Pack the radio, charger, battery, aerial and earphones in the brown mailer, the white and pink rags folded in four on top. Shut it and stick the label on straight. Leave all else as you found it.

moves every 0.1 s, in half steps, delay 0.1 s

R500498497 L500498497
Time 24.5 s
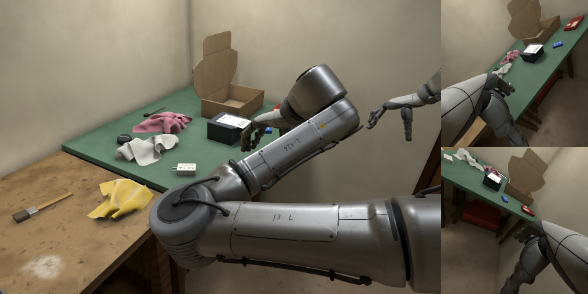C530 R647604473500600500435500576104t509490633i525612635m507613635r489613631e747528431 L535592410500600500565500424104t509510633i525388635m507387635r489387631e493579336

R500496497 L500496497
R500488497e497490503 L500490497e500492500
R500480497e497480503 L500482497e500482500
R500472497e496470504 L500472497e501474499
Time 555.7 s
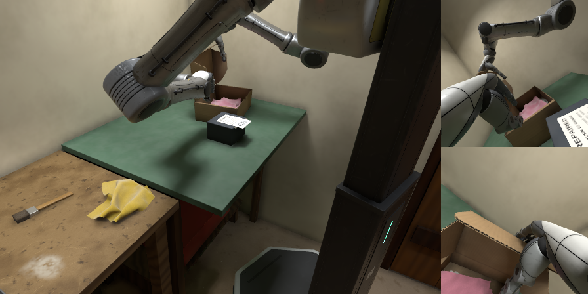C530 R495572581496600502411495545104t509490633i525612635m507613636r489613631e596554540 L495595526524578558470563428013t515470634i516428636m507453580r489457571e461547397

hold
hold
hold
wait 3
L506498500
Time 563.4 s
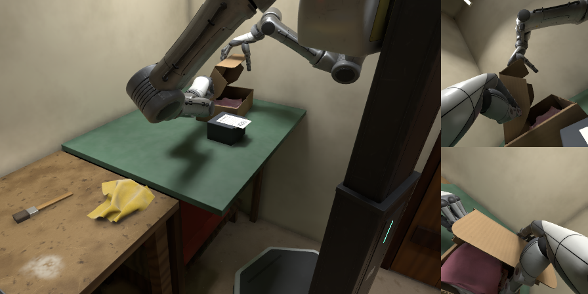C530 R522577572489599505411488543104t509490633i525612635m507613635r489613631e626565529 L497599540527557577481582446000t518454634i518445635m507453572r489455563e469554410

R514506497500500497500 L506506497t504466483m500499498r500499499
R514508497 L506506497t504467483i507533481
R513508496497500497500m499497500 L504504499t504467484i507533482m500499499
R511508497 L504504499t504468484i507532483
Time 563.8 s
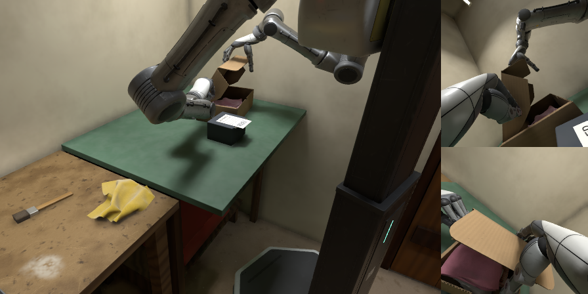C530 R525579571490599505410489543104t509490633i525612635m507614635r489614631e628565528 L498601540527557577481582446000t518455634i518445635m507452569r489454561e469554411

R511508497500500497500 L506504497t504466483i507533482
R513508496500500497500 L504504496t504469485i506530484
R511508494499500496500 L506504497t504470486i506529485
R510508496m499498501 L506504497t504470486m500500501
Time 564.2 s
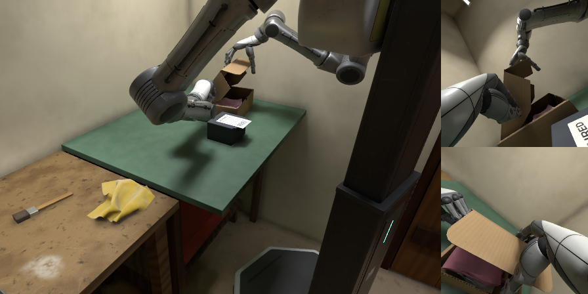C530 R527581570491600504410490543104t509490633i525612635m507613635r489613631e629566528 L498602540527557577481582446000t518455634i518445636m507452569r489454561e470555411

R510508496i500501500 L506504497t504470485i506530484r500501501
R510508496499500499500 L504504499t504470486i506529485
R510510496497500497500 L506504497t504470486i506530485
R510510496 L504502496t504469485i506530484
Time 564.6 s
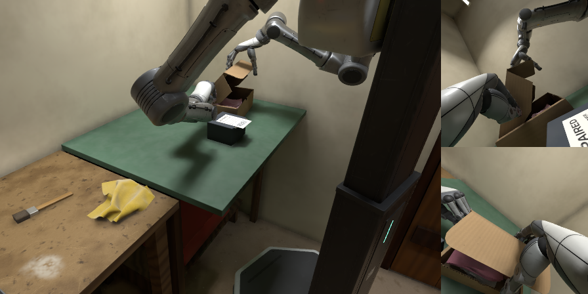C530 R529582570493600503410492543104t509490633i525612635m506613635r489613631e631566527 L499603539527557577481582446000t518455634i518445635m507452570r489454562e471556411

R508508497500500497500 L503500494t504471487i506528486
R507506496500500497500m500498500 L500496489t502481492i503519492m500500501r500500501
R507506496 L497494483t503475489i505524488
R506506497497502497500 L497494480t503476490i504523490
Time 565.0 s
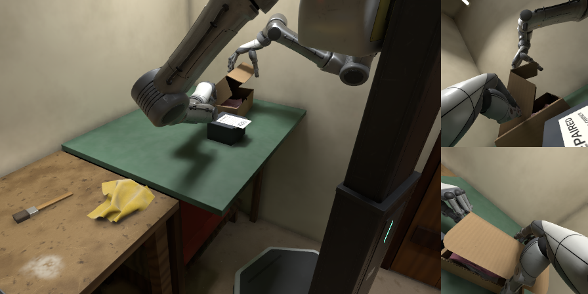C530 R530584569494600503410494543104t509490633i525612635m506612635r489613631e632566526 L499603538527557577481582446000t518455635i519445636m507452570r489455563e470555408

R506506497i500501500 L497494480t503472487i504528486
R507506496 L497496483t504469485i506530484
R507508496500500497500 L500496486t502484494i503516494
R506506497 L501496490t503478491i504521491m500501501r500500501
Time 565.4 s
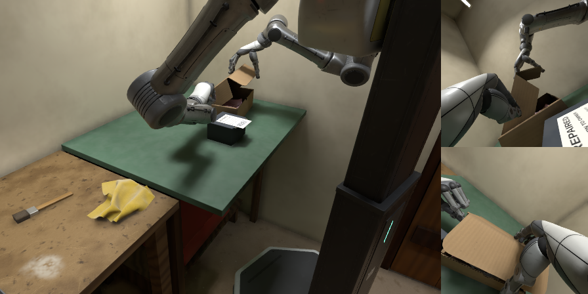C530 R531586569495600502410495543104t509490633i525612635m506612635r489613631e633566526 L498603534527557577481582446000t518455635i518445635m507452571r489454563e470555406

Lt503473488i504526487
Rm501499500 Lt501493498i498506498
Lt501493498i500506498m500500503r500501503
Lt503473488i505527487m500500502r500501501
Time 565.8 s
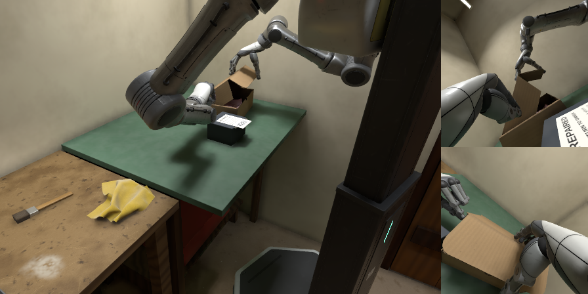C530 R532586569496600502410496543104t509490633i525613635m506612635r489613631e633566525 L498602533527557577481582446000t517456635i518445636m507453571r489454564e469555405

Lt503474489i504525488m500500501
Rm500500501 Lt502479492i503520492m500500499r500500498
Lt502480492i503519492r500500499
Lt502481493i502518493
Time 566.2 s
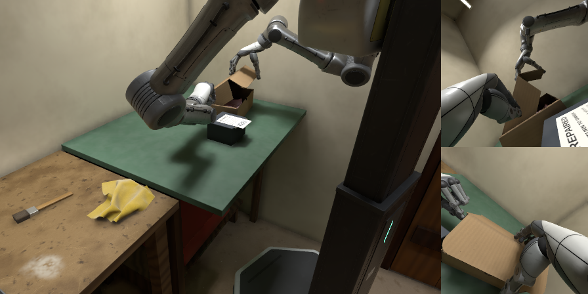C530 R532586569496600502410496543104t509490633i525613635m507613635r489613631e633566525 L498602533527557577481582446000t517455635i520445636m507453573r489455564e469555405

Lt500499500i498499500m500500502r500500502
Lm500500504r500501504
Lm500500506r500501505
Lt504470487i505529486m500500501r500500501
Rm499498500 Lt504467484i506533483m500500497r500499497
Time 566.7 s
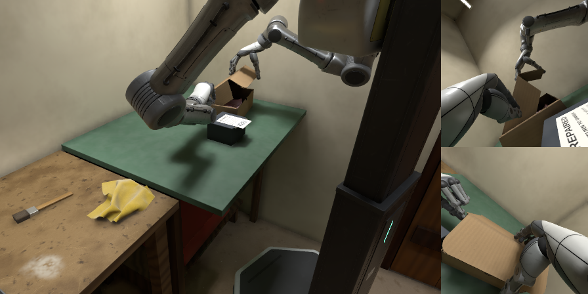C530 R532586569496600502410496543104t509490633i525613635m507613636r489613631e633566525 L498602533527557577481582446000t517456635i518443636m507453577r489456568e469555405

Lt504469485i506531485m500500497r500500497
Lt503475489i505524489m500500497r500500497
Lt502479491i504522490m500500497r500499498
Lt501493498i501507498m500500499r500499499
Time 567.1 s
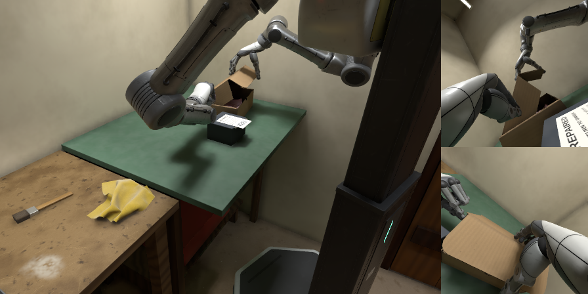C530 R532586569496600502410496543104t509490633i525613635m506613635r489613631e633566526 L498602533527557577481582446000t518455635i518445636m507453574r489456565e469555405

Lt502479491i504520491r500500501
Rm500498500 Lt502477490i504523490r500500501
Lt502477490
Lt503474488i505526487m500499499r500500499
Lt502481492i503519492r500500499
Lt502480492i503519492
Rm500498501 Lt503471487i505528486
Lt504471487m500500499r500499499
Lt503473488i505527487
Lt503475489i505525488
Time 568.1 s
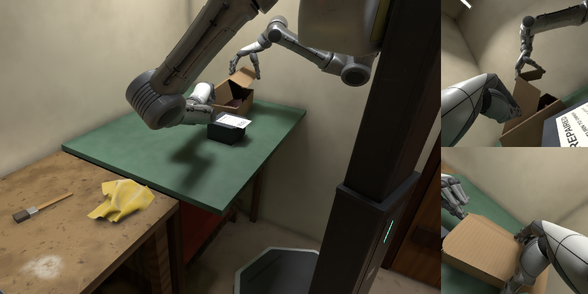C530 R532586569496600502410496543104t509490633i525613635m506613636r489613631e633566526 L498602533527557577481582446000t518454635i518445636m507452571r489454563e469555405

Lt503475489
Lt503475489
Lt503473488i505527487
Lt503472488
Rm500498500 Lt503473488
Lt502476490i504524489
Lt502480492i503520491
Lt502480492i503521491m500500501r500501501
Lt502479491
Lt503476490i503524489
Lt502479491i502522490
Lt502479492
Lt502479491
Lt503477490i503523489
Lt503477490i503523490
Lt503475489i504525488
Lt503476489m500500499r500500499
Lt502484494i503516494m500501500r500499500
Lt502478490i504522490r499500500
Lt503476490i505524489r500500501
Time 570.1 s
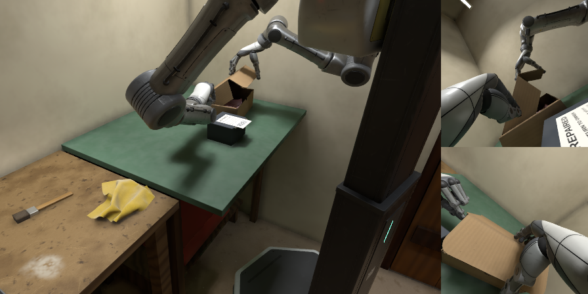C530 R532586569496600502410496543104t509490633i525613635m507613635r489613631e633566526 L498602533527557577481582446000t518455635i519444636m507452572r489455564e469555405

Lt502478491i503522490
Lt503473488i505527487m500499499r500500499
Lt503474489i505525488
Lt503474489
Lt503475489
Lt503476489i505524489
Rt501504501i500497501r500498500 Lt503475489
R501500499499498499500t501507501i500494501m500499500r500495500 Lt503474489i505525488
R501502501499496499500t502510501i500491501r500492500 Lt503474488i505527487
R500502503499496499500t502510500i500501500m500500501r500490500 Lt503474489i505526488
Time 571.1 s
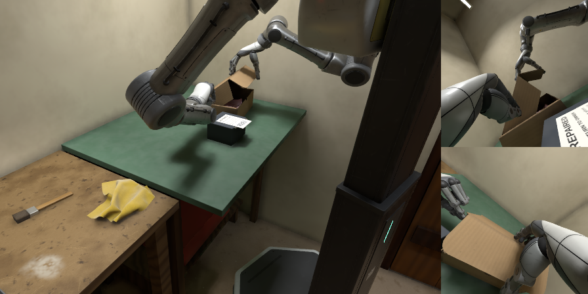C530 R532587569497600501409496542100t510495634i525610635m506612635r489610631e633566526 L498602533527557577481582446000t518454635i518445636m507452571r489455563e469555405

R499500501499498496500t502510500i500502500m500501500r500489500 Lt503475489i505525488
R499500499499500496500t502510500r500499500 Lt503476490
R499500499t502510500 Lt502477490i504523489
R499502499499500499500t502511500i500501500 Lt503474489i505525488
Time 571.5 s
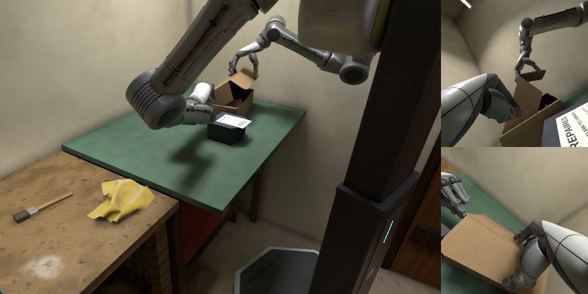C530 R531587569499600500409499541089t511506634i525611635m506613635r489603631e632565528 L498602533527557577481582446000t518455635i518445636m507452571r489455563e469555405

R499502499t500501500m500499500r500503500 Lt503472488i505527487
R497502500t500506500i500497501m500496500r500501500 Lt503471486i505529485
R496502501t500506499i500495501m500495500r500499500 Lt503475489i505525488
Rt500507499 Lt502479491i504522490
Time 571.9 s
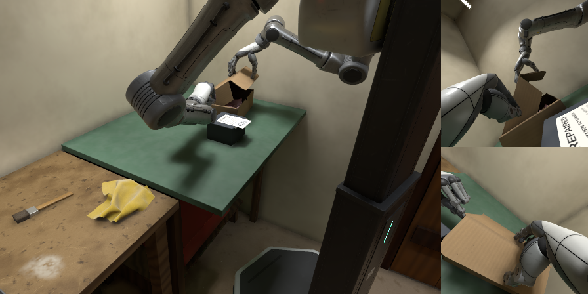C530 R531588569499600500409499541083t512513634i525611635m506612635r489606631e631565528 L498602533527557577481582446000t518454635i518444636m507452571r489455563e469555405

R497500500501500501500t500505500i500497501r500498501 Lt502477490i504524489
R497502500501500504500t500504500i500495500m500496500r500498501 Lt503476489i505525488
R499504501503500506500t499504500 Lt503475489i505526488
R500506500506500514500t499504500 Lt503474489
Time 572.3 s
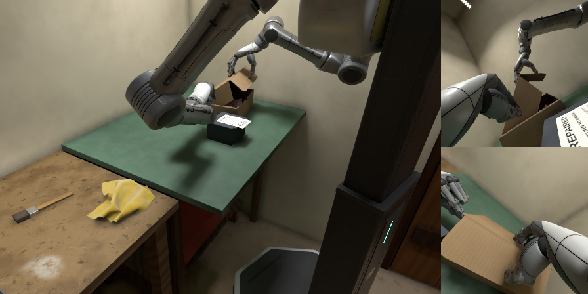C530 R530588570497600501409497541073t513518634i525606636m506607635r489604632e631566527 L498602533527557577481582446000t518454635i518444636m507452571r489455563e469555405

R501510499510500524500t499505499 Lt503474488i505527487
R501510499513500527500t499505499i500498500m500498500 Lt502479491i504522490
R501510499513502527500t500504499i500498500 Lt502480492i504521491m500500501
R500512500513502527500t500503500i500498500m500498500 Lt502478491i504522490r500500501
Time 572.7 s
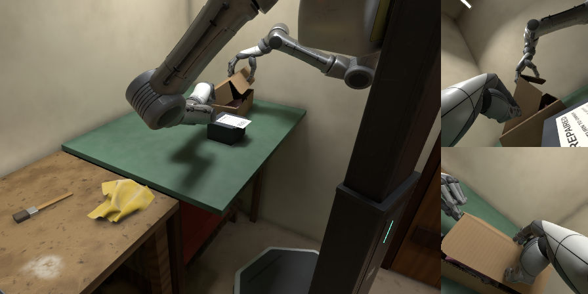C530 R529590570481598508411480540066t514521633i525603636m506605635r489603632e637569518 L498602533527557577481582446000t518454635i518444636m507452571r489455563e469555405

R499512499513500530500t500503500i500498500m500498500 Lt503476490i505524489
R499510499513500527500t500503500 Lt503477490i505524489
R500506500507500516500t500503500i500498500 Lt503476490
Rt500503500m500499500 Lt503476490
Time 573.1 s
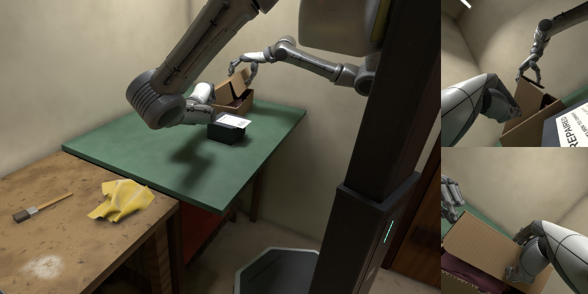C530 R528592571464592516416461538062t514523633i525600636m506603635r489603632e641572510 L498602533527557577481582446000t518455635i518445636m507452572r489455564e469555405

Rt500503500m500499500 Lt503476490r500500499
R500498500500500500500t500503500i500499500m500498500 Lt503477490
R501498499t500503500 Lt503477490
Rt500503500i500499500 Lt503476490
